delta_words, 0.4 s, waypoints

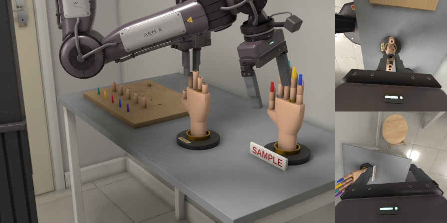R 214 322 1008, 24 97 0, -65 16 -74, 110. L 60 383 1414, 0 100 0, 84 0 54, 22. Base. Camera 1346, -1 34 94, 100 2 0

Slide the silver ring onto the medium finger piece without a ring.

R right 0 tipaway 0 L down 30 tipaway 0 close 22 B500500500
